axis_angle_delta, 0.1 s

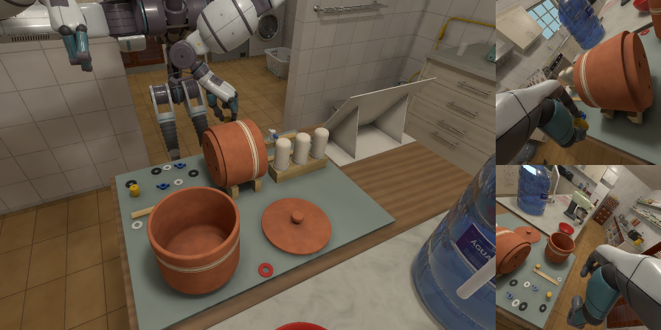R 535 -335 399, 0 -1 -100, 100 0 0, 29, tips 24 24 133, 25 92 135, 9 54 93. L 511 42 154, -6 19 -98, -73 -68 -9, 9, tips 21 -38 153, 24 -79 155, 9 -56 79. Base. Camera 1314 -276 656, -68 35 -64, 44 90 2

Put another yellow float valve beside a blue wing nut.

right position: 0.0 0.0 0.1; rotation: 0.55 -0.83 0.06 0.1; gripper: 2.9; thumb: 0.0 0.0 0.0; index: 0.0 0.0 -0.1; middle: 0.0 0.0 0.0
left position: -1.4 -5.2 -0.8; rotation: 0.00 0.04 -1.00 9.6; gripper: 0.0; thumb: 0.2 -1.7 -0.5; index: 0.2 1.7 -0.5; middle: 0.0 0.0 0.0
base: 0.0 0.0 0.0
